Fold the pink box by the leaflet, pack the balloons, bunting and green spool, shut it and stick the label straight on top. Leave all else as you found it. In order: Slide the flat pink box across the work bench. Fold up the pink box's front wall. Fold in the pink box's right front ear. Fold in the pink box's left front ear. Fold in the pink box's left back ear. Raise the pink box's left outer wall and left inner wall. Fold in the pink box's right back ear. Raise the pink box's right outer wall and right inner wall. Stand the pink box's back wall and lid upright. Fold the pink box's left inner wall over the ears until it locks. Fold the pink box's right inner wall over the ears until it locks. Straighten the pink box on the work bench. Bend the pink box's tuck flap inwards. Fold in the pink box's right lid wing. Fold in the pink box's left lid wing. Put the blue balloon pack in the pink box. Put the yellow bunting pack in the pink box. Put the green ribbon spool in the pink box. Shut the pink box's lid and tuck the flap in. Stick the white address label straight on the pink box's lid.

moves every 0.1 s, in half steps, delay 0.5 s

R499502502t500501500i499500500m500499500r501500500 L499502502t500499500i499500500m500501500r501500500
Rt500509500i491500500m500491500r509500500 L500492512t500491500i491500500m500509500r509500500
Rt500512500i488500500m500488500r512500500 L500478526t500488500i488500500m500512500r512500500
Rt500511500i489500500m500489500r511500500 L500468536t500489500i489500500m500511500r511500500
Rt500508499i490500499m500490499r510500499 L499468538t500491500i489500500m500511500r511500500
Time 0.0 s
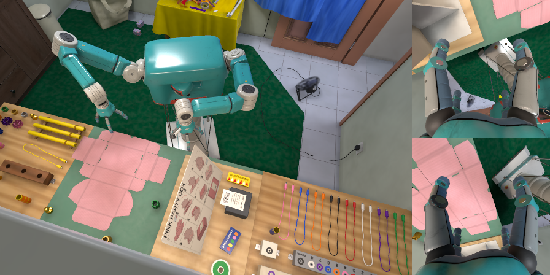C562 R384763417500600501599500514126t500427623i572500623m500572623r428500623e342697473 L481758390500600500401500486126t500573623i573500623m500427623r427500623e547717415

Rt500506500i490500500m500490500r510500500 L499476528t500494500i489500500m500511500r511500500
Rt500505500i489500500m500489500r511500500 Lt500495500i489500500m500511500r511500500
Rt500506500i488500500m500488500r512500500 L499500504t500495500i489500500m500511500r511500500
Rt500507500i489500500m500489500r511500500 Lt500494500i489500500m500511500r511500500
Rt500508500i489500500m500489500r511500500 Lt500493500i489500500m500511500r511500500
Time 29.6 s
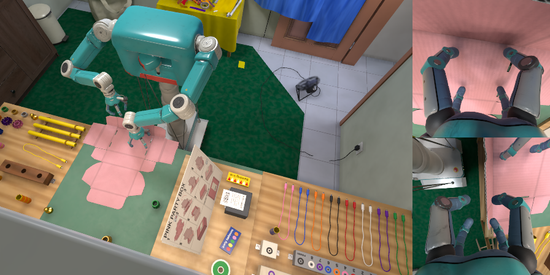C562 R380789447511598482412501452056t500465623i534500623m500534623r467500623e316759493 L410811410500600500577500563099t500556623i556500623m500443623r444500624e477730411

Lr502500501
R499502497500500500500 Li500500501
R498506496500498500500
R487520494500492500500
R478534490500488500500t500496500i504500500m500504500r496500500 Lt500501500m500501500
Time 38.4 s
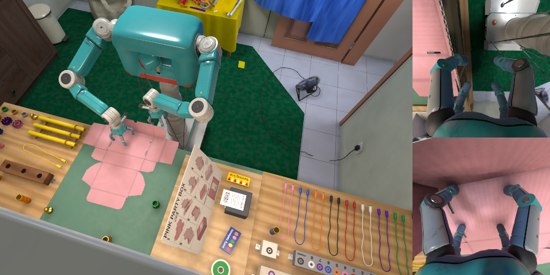C562 R384811417500600498536499407098t500444623i556500623m500556624r444500624e329747464 L436800436500600500452500588064t500538623i537500623m500462623r462500623e498728405

Rt500497499 L489500469500564500500t500496500i497500500m500503500r504500500
Rt500497500m500502500 L485500476500558500500t500495500i496500500m500505500r505500500
L483500482500554500500t500499500i499500500m500501500r501500500
Rt500497500i500500501r502500501 L482502488500546500500t500492499i489500498m500512498r512500498
Rt500496500 L481502492500536500500t500484496i478500494m500522494r522500494
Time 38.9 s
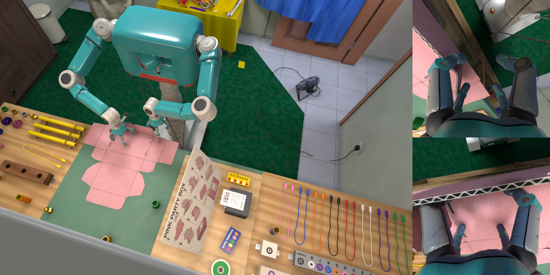C562 R384811417500600498536499407097t500445623i556500623m500556623r444500623e329747464 L437801424500600500504500600071t500542623i542500623m500458623r458500623e501723403

Rm500502499 L483502496500530500500t500475491i466500486m500535486r535500486
L483500496500526500500t500469485i458500475m500540477r540500477
L485500497500522500500t500506504i505500503m500490505r490500505
Rm500499500 L484500499500518500500t500511508i511500507m500482511r483500511
L483498501500516500500t500514509i519500510
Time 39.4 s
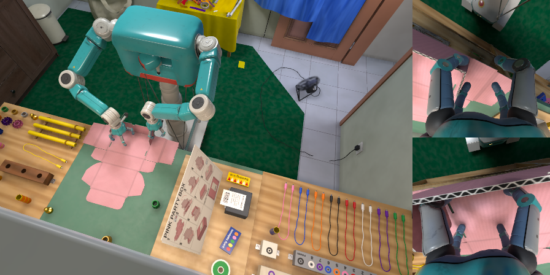C562 R384811417500600499536499407097t500445623i556500623m500556623r443500623e329747464 L434801418500600500554500584063t500538623i537500623m500462623r462500623e498720403

Rt500497499 L481500504499514502500i515500507m500487506
Rr503500501 L484502506i509500503m500491503
L486502507500504500500t500496500i503500501m500500501r504500500
L486502510t500495500i498500499m500506500r505500500
Rt500499500 L486502510500500500500t500495500i496500498m500508499
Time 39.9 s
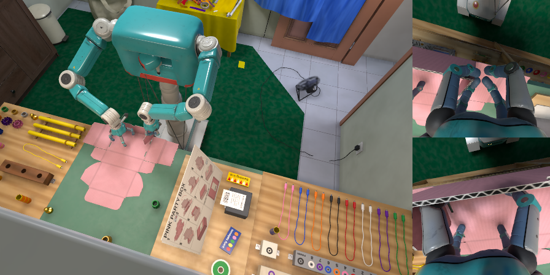C562 R384811416500600499536499407100t500444623i556500623m500558623r443500623e329747463 L430802417500600500572500569025t500521621i515500619m500483619r483500619e495720404

Rr504500501 L487502508500496500500t500498499i490500497m500507497r505500498
L487500508500494500500t500491495i480500491m500517491r514500492
Rt500500501 L489500510500492500500t500485491i472500486m500525485r523500486
L490500508500492500500
Ri501500500r504500501 Lt500490495i479500489m500516491r516500491
